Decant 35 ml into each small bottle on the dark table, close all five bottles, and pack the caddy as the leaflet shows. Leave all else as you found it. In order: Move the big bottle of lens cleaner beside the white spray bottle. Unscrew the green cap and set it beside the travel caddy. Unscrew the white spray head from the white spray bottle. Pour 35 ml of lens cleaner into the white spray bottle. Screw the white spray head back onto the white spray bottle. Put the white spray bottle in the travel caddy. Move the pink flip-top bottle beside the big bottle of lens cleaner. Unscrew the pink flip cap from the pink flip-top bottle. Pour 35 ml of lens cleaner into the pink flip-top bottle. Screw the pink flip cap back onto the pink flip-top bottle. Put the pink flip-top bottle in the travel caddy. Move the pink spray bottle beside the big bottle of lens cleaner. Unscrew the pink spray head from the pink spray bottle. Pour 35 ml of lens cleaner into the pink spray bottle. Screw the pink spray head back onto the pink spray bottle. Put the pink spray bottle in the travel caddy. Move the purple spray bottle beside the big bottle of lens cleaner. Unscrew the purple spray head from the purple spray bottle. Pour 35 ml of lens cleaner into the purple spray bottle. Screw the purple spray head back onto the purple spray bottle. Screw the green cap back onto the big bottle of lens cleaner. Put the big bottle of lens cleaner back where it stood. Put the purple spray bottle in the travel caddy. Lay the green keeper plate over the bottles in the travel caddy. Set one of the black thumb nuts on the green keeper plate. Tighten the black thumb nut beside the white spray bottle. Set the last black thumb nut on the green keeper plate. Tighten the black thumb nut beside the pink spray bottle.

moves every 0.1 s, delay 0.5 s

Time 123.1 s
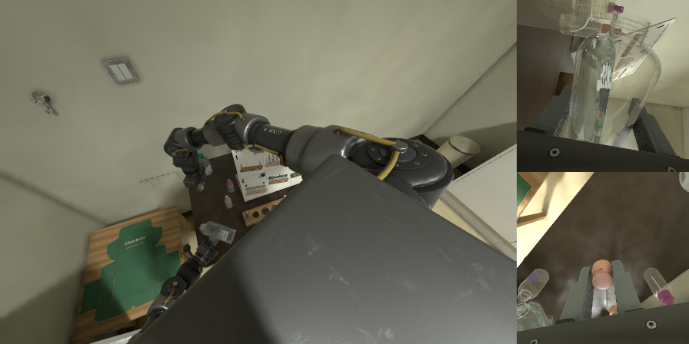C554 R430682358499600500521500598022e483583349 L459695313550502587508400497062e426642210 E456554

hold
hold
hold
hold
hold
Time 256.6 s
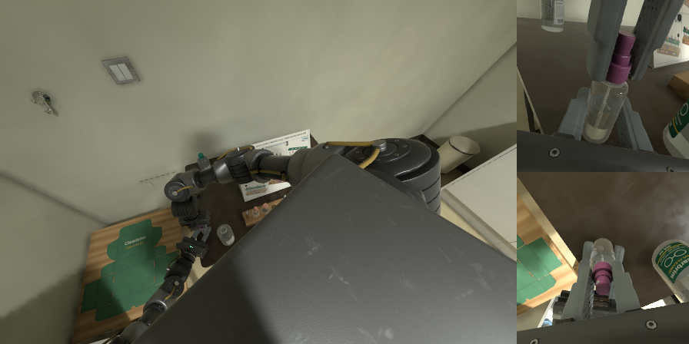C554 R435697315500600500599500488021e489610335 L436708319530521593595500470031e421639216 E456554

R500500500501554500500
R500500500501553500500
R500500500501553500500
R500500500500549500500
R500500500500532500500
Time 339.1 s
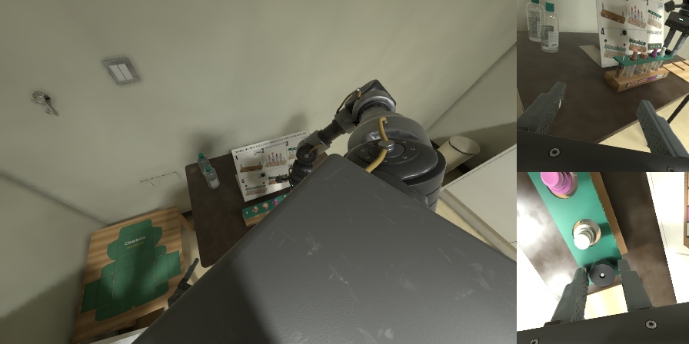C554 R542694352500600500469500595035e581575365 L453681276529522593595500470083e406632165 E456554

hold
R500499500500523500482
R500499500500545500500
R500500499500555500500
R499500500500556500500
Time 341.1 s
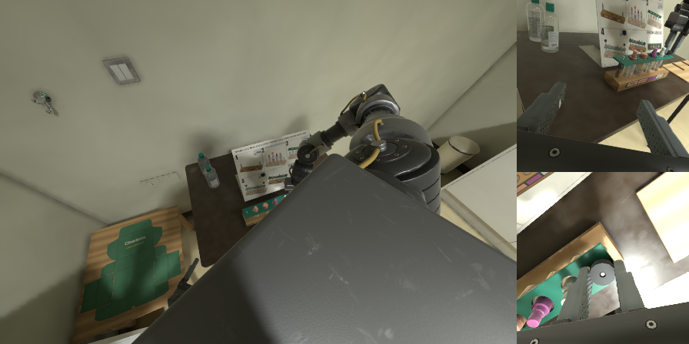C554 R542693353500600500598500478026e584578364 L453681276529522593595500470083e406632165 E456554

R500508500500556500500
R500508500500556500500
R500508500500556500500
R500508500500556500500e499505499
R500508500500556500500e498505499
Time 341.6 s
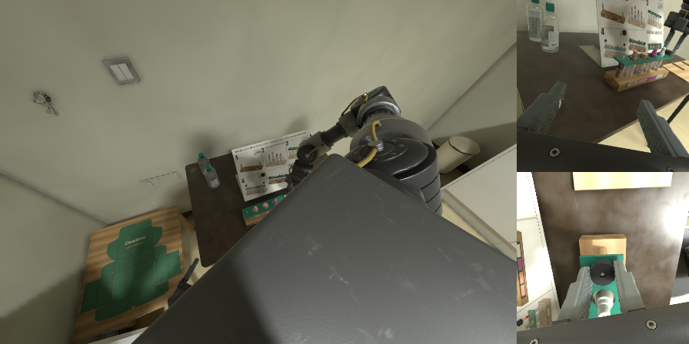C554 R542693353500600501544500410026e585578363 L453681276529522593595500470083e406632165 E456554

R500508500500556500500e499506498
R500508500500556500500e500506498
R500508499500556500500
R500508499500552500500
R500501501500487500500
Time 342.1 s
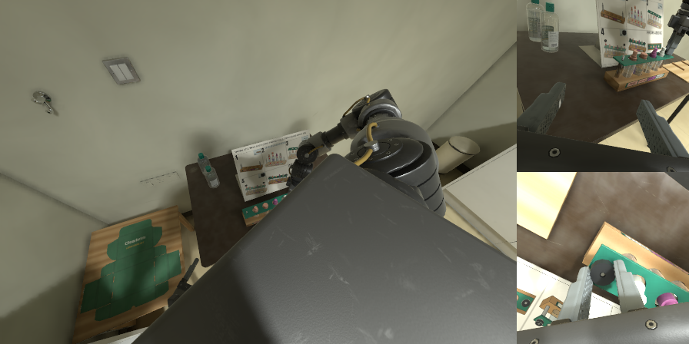C554 R542694353500600500449500414026e586580362 L453681276529522593595500470083e406632165 E456554

hold
hold
hold
hold
R500505500500521500500
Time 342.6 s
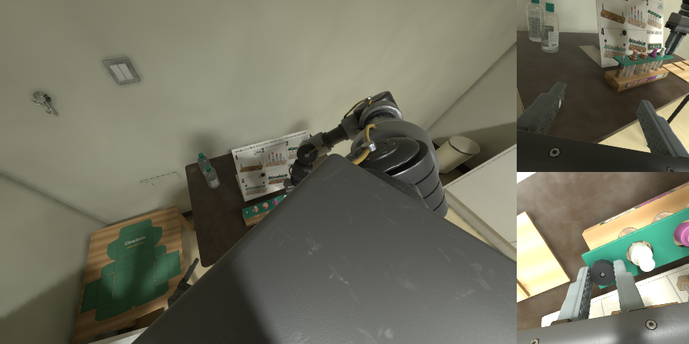C554 R542694353500600500401500486026e587581361 L453681276529522593595500470083e406632165 E456554

R500508499500540500500
R500509499499533500500
R500509499499515500500
hold
hold
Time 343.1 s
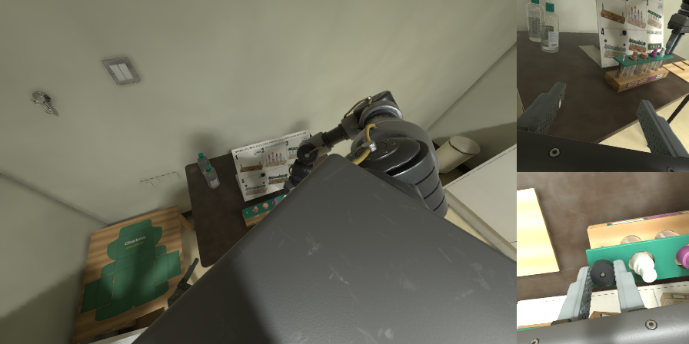C554 R542694353500600500406500466026e587581361 L453681276529522593595500470083e406632165 E456554

R500505499499500500500
R500502499499499500510
R500501499499498500509
Re498498502
hold
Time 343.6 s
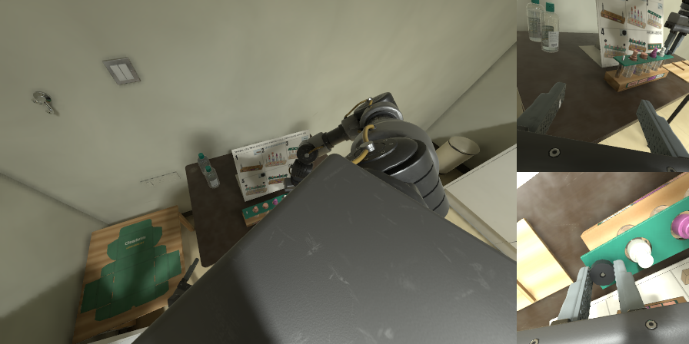C554 R542694353500600500400500493026e588581361 L453681276529522593595500470083e406632165 E456554

R500498500500498500500
R500495500500487500500
R500490500500475500500
R500483500500467500500
R501478500500466500511
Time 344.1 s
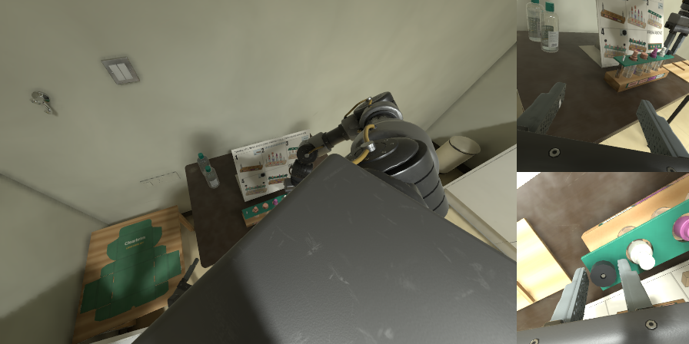C554 R542694352500600499400500491035e587581360 L453681276529522593595500470083e405632165 E456554

R505478502500474500500
R512482504500483500500
R524493508500485500500
R535504513500482501500
R545511516500479500500
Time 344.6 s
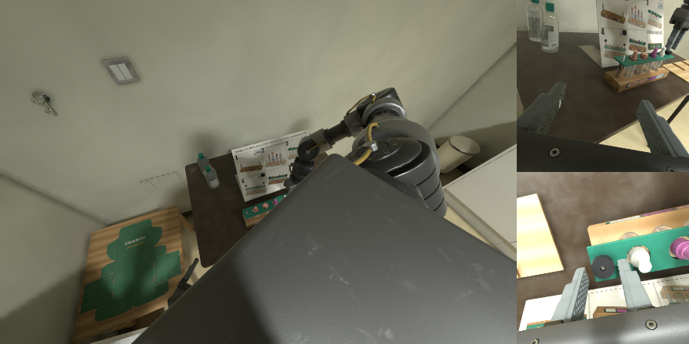C554 R542689352500600500410500456035e588578360 L453681276529522593595500470083e406632165 E456554

R550513518500476500500
R552514518500475500500
R551513518500475500500
R551513518500475500500
R552513519500475500500
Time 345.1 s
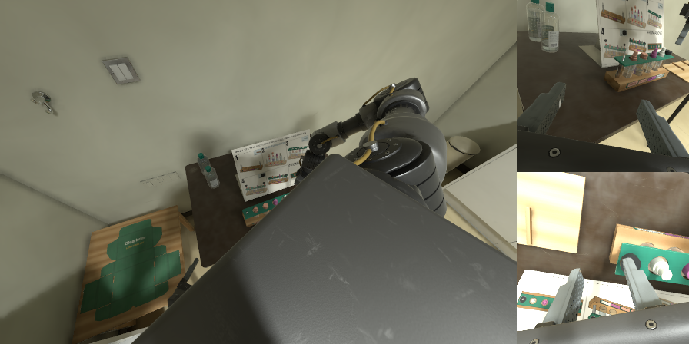C554 R554684357500600500431500427046e596570358 L453681276529522593595500470083e406632165 E456554

R551513519500475500500
R552513518501475500500
R551513518501475500500
R551513518500475500500
R548513518500476500500e492516502
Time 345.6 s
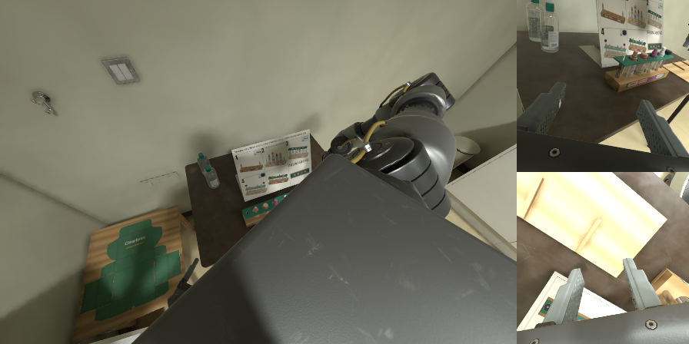C554 R583692367500600499473499404046e604565353 L453681276529522593595500470083e406632165 E456554

R547512517501477500500
R536509515501481500500
R526507508500487500500
R513503504500494500500
hold
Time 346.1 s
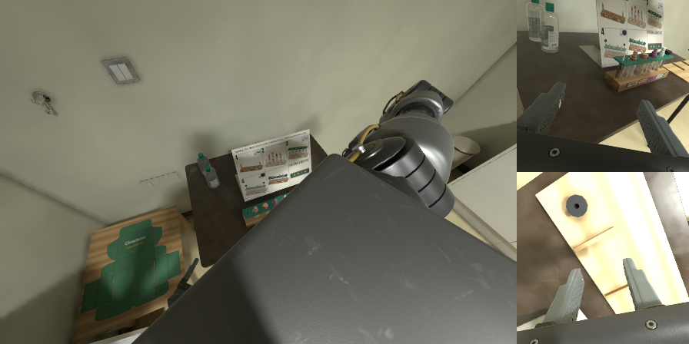C554 R607698376500600499513499401046e604569352 L453681276529522593595500470083e406632165 E456554

R500500500
hold
hold
R501508500
R501516500
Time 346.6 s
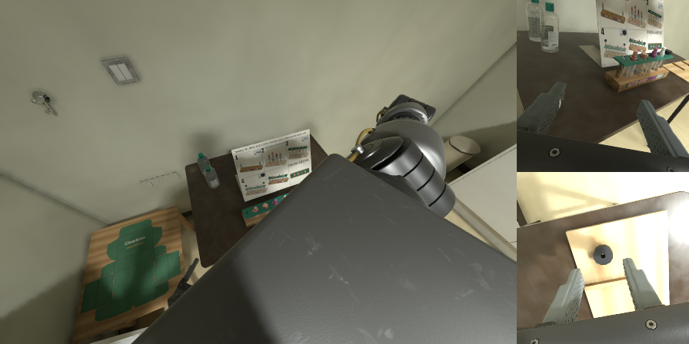C554 R621702381500600499537500407046e600578352 L453681276529522593595500470083e405632165 E456554

R500523500
R501524500
R500521500
R500514499
R500506500
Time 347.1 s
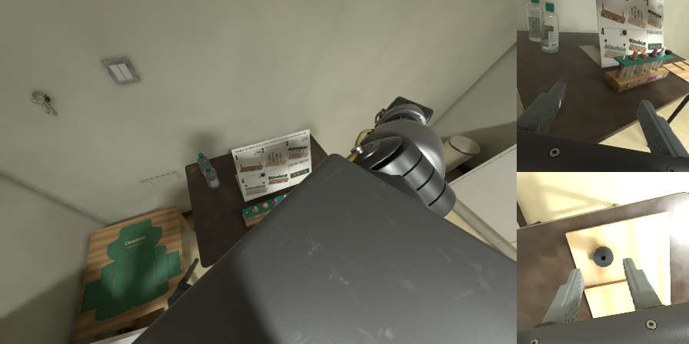C554 R621705381500600499537499407046e599582352 L453681276529522593595500470083e406632165 E456554

hold
hold
R500500500501500500471
hold
hold
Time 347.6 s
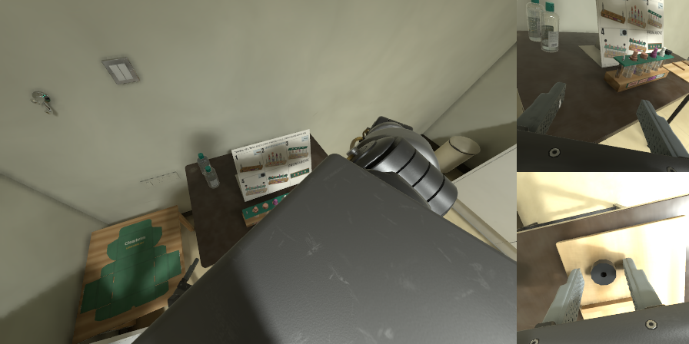C554 R621714381500600499537499407046e595593349 L453681276529522593595500470083e406632165 E456554

hold
hold
hold
hold
hold
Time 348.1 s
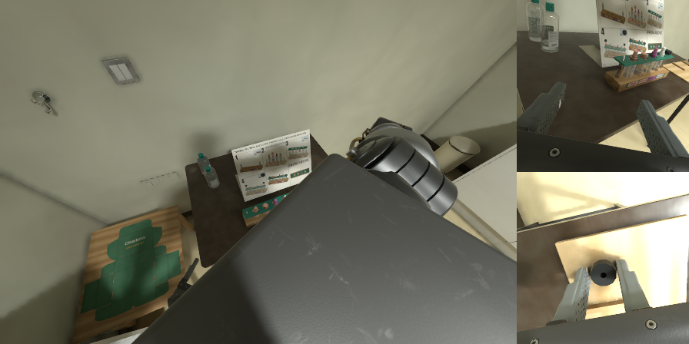C554 R621714381500600500537500407027e596593349 L453681276529522593595500470083e406632165 E456554

R499489500500496500500
R497477499500491500500
R487471495499482500500
R473474489499472500500
R461478485500463500500
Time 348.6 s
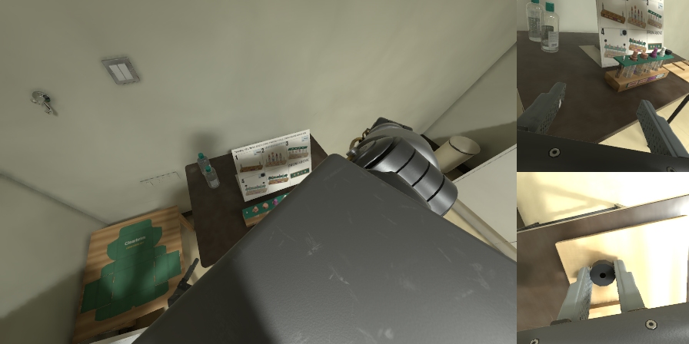C554 R621714381500600500537500407026e596593349 L453681276529522593595500470083e406632165 E456554

R454483482500459500500
R450485481499456500500
R450485481499455500500
R450485482499456500500
R449486482499456501500
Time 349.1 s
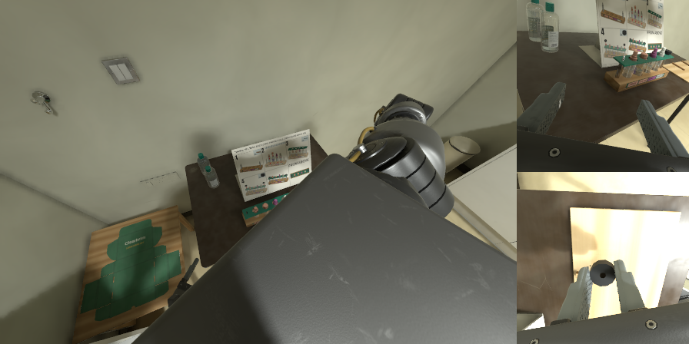C554 R612702377501600501569500428026e601574353 L453681276529522593595500470083e406632165 E456554

R450486482500456501500
R450486482500456500500
R449485482500455500500
R450485481499456500500e486501511
R451485481499456500500
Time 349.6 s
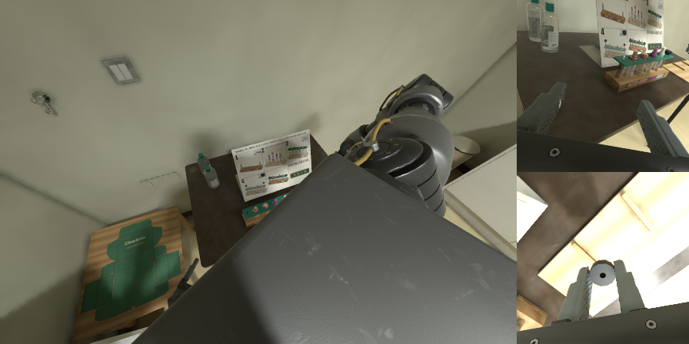C554 R588695369501600500600499491026e602566354 L453681276529522593595500470083e406632165 E456554

R449485482500456500500
R451486481500456500500
R449486481499455500500
R449488481499455500500
R449489482500456500500e454511520
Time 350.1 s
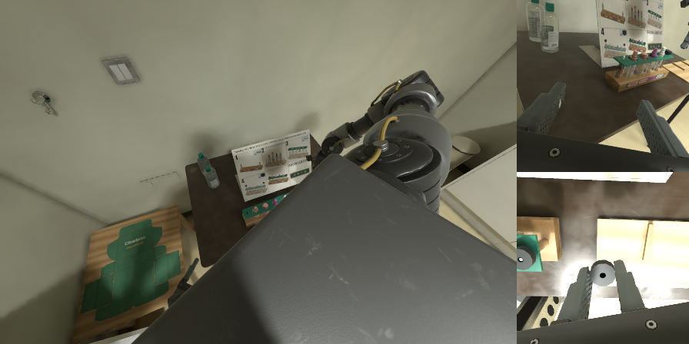C554 R560686358500600501570500571026e597566358 L453681276529522593595500470083e406632165 E456554

R450491482500457500500e448510519
R449492481500456500500e443509518
R448495480500455500500
R448497481500455500500
R448499481500456500500
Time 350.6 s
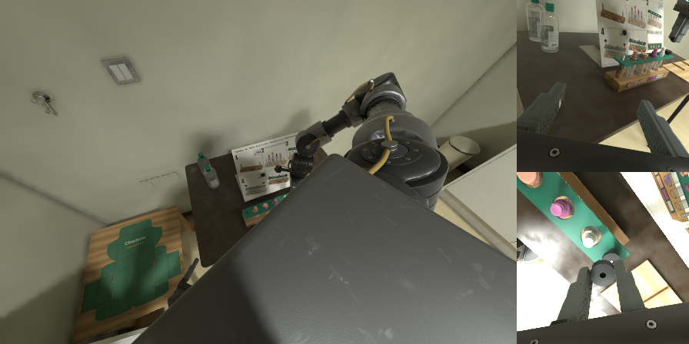C554 R537680350500600500506500600026e585570365 L453681276529522593595500470083e406632165 E456554

R449501481500457500500
R451502481500458499500
R454501482500461500500e441503494
R463500486500469500500
R474501490500478500500
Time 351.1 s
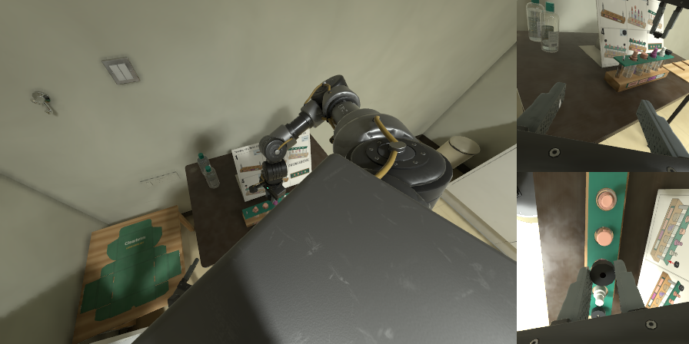C554 R510677340499600500432499573026e555576373 L453681276529522593595500470083e406632165 E456554

R486500495500488500500
hold
hold
hold
R501509500
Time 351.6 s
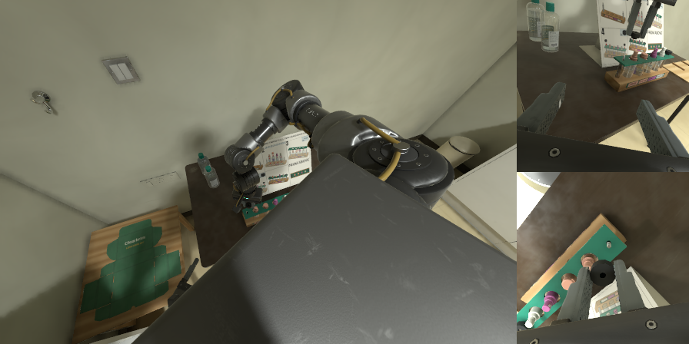C554 R488678331500600500401500515026e525578371 L453681276529522593595500470083e406632165 E456554

R501519499
R502525499
R501524500
R501518500
R500512500500500501500
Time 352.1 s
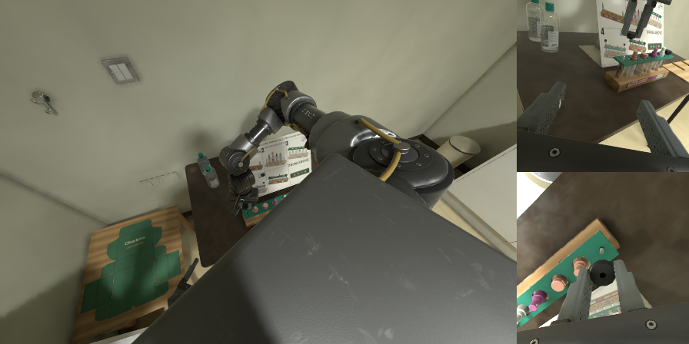C554 R485678330500600500400500508026e520578370 L453681276529522593595500470083e405632165 E456554

R500508500
R500506500
hold
hold
hold
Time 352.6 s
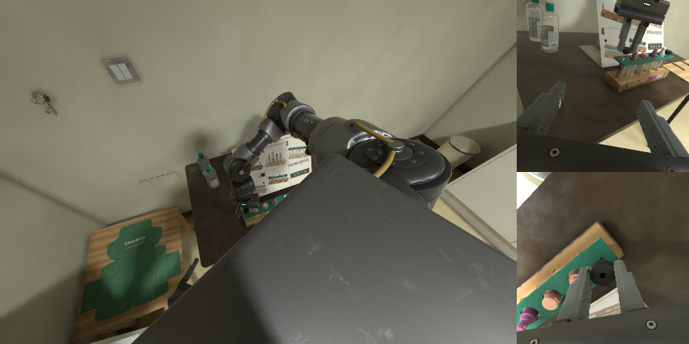C554 R485689330500600500400500508026e521586368 L453681276529522593595500470083e405632165 E456554

R500503500500521500500
R500506500500543500500
R500505500500554500500
R500501500500555500500
R500500500500554500500
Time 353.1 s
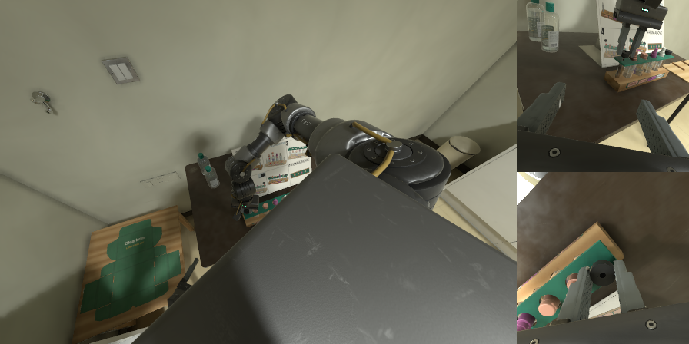C554 R486691330500600500400500508026e522587368 L453681276529522593595500470083e406632165 E456554

R500500500500554500500e506506498
R500500500500554500500
R500500500500554500500
R500500500500555500500
R500500500500555500500
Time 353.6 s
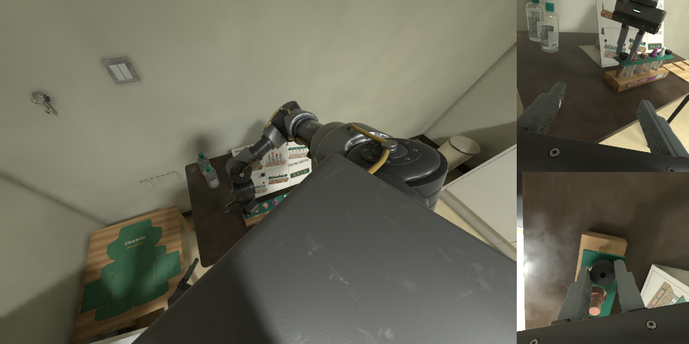C554 R485693330500600500435500576026e525592366 L453681276529522593595500470083e406632165 E456554

R500500500500555500500
R500500500500555500500
R500500500500554500500
R501500499500554500500e505506497
R501500499500554500500
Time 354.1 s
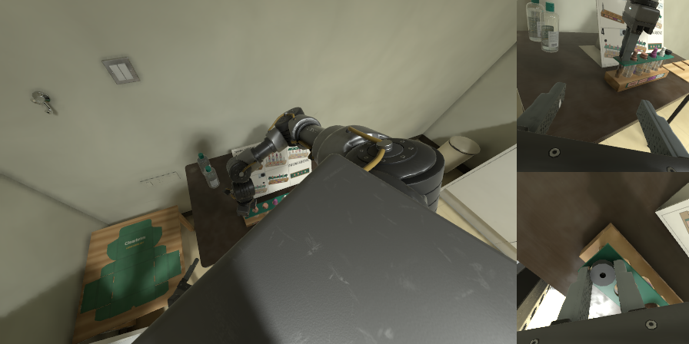C554 R485693330500600500526500597026e529596365 L453681276529522593595500470083e406632165 E456554

R501500499500555500500
R500500500500554500500
R500500500500554500500e499500500
R500500500500555500500
R500500500500554500500e500501499
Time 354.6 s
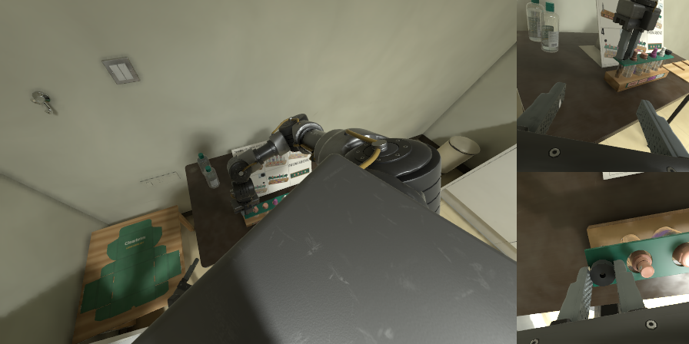C554 R486693330500600500597500523026e533601362 L453681276529522593595500470083e406632165 E456554

R500500500500554500500e499498501
R500500500500555500500
R500500500500554500500e501502498
R500500500500555500500e498499500
R500500500500554500500
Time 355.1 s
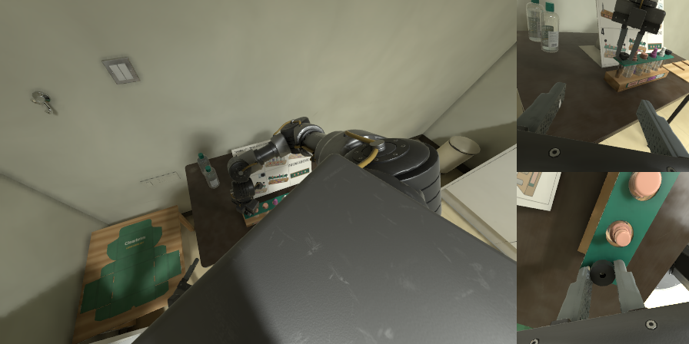C554 R486693330500600500580500439026e533603362 L453681276529522593595500470083e406632165 E456554

R500500500500555499500e501503499
R500500500500555499500 L500500500
R500500499500551500500
R500500499500533500500
R500500499500513500500
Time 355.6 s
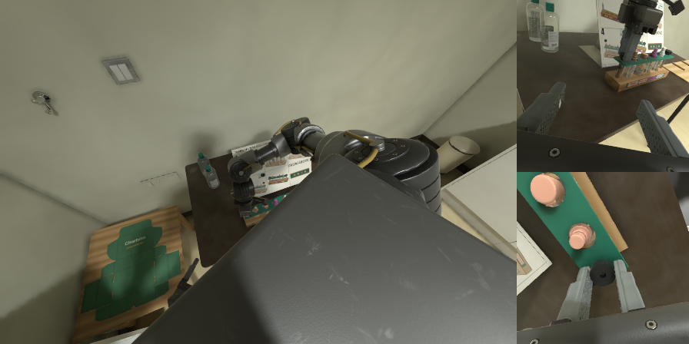C554 R485693330500600500495500400026e534603362 L453681276529522593595500470083e406632165 E456554

hold
hold
R500500500500478500510
R500500500500456500508e494492505
R500500500500445500500
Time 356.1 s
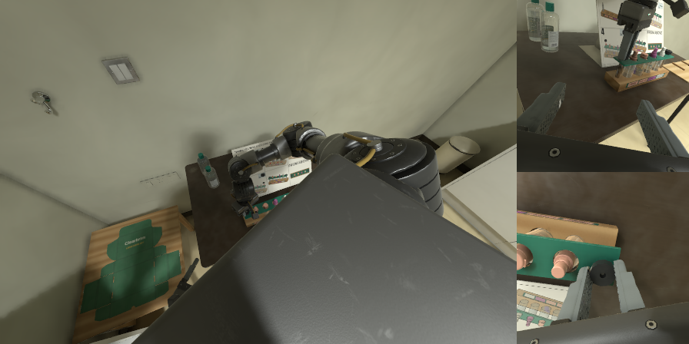C554 R485693330500600500426500433026e535605360 L453681276529522593595500470083e406632165 E456554

R500500500500445500500
R500500500500445500500
R500500500500445500500
R500500500500444500500e492490504
R500499500500444500500
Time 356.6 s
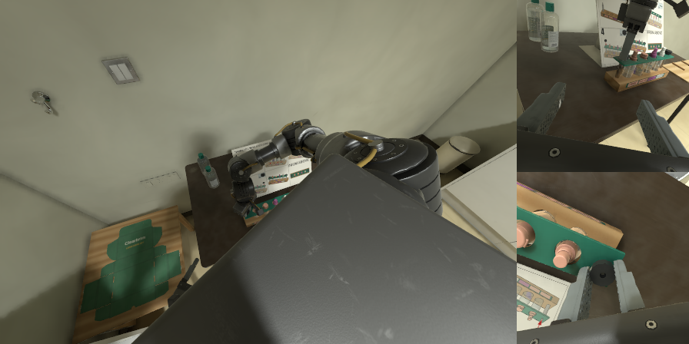C554 R485693330500600500466500406026e534603362 L453681276529522593595500470083e406632165 E456554

R500499500500445500500
R501500500500445500500
R500500500500445500500
R500500500500445500500e492491504
R500500500500444500500
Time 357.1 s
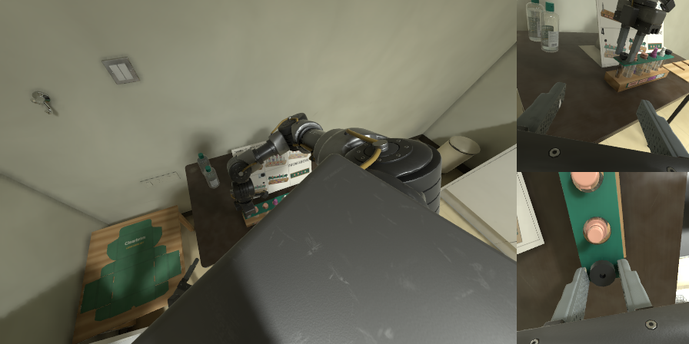C554 R485693330500600500552500415034e531600363 L453681276529522593595500470083e406632165 E456554

R500500500500445500500
R500499500500445500500e493490504
R500499500500445500500
R500500500499445500500
R500500500499445500500e492490503
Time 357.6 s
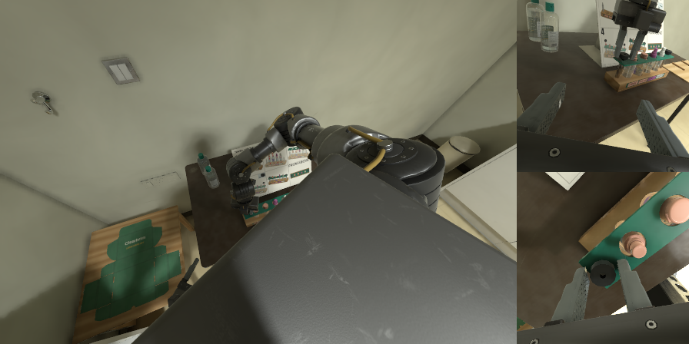C554 R485693330500600500600500497034e528596365 L453681276529522593595500470083e406632165 E456554

R500500500500445500500
R500500500500444501500
R500500500500444500500
R500499500500445500500e489488502
R500499500500445500500
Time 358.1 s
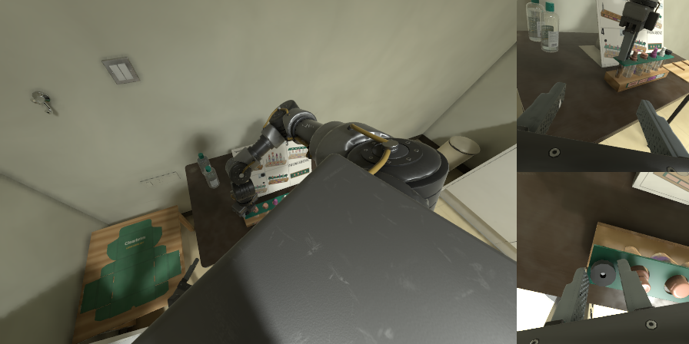C554 R486693330500600500549500587034e523590367 L453681276529522593595500470083e406632165 E456554

R500500500499445500500e495494501
R500500500499445500500e499499500
R501500500500444500500
R501500500500444500500
R500500500500449500500
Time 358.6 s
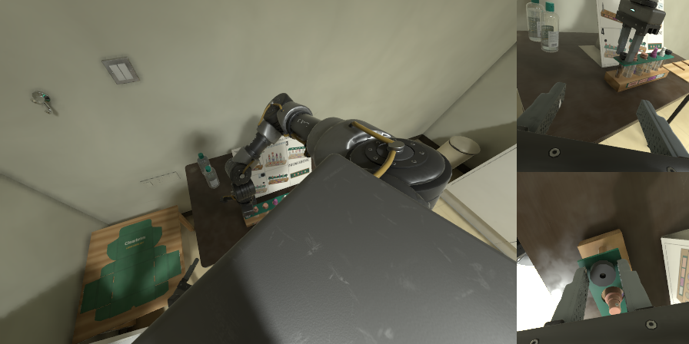C554 R485693330500600500462499593034e519586367 L453681276529522593595500470083e406632165 E456554

R499500500500467500500
R500500499500487500500
hold
hold
R500500501500522500482
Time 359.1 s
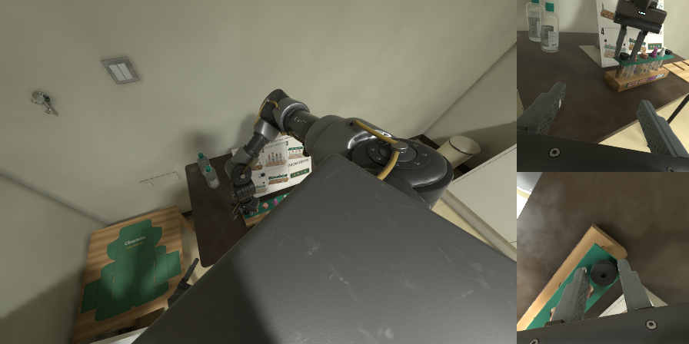C554 R485693330500600500401500511034e515582368 L453681276529522593595500470083e406632165 E456554

R500500500500544500500
R501500500500555500500
R500500500500556500500
R500500500500555500500e508507499
R500500500500555500500
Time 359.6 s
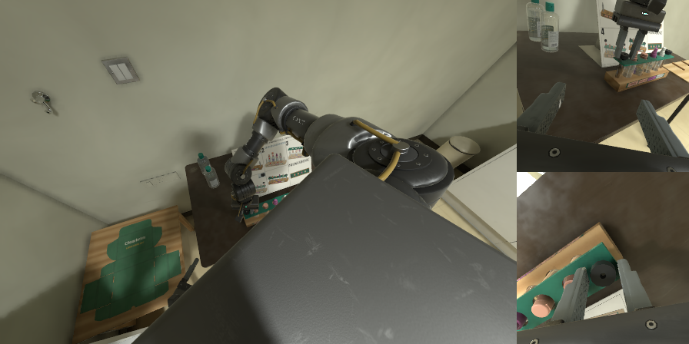C554 R485693330500600500401500510033e515582368 L453681276529522593595500470083e406632165 E456554

R500500500500555500500
R500500500500556500500
R500500500500556500500
R500500500500556500500
R500500500500556500500e507508498
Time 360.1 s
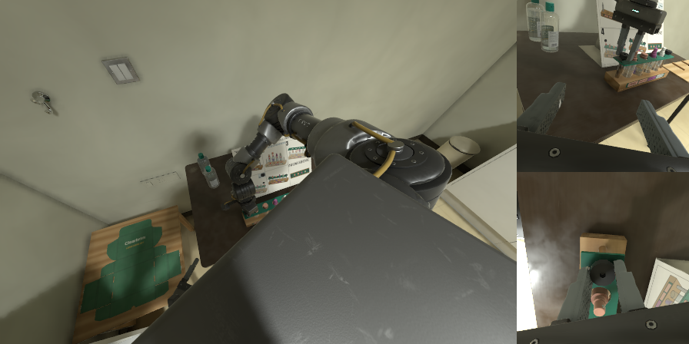C554 R485693330500600500445500583026e519587367 L453681276529522593595500470083e406632165 E456554

R500500500500556500500
R500500500500555500500
R500500500500555500500
R500500500500555500500
R501500500500553500500e505506497
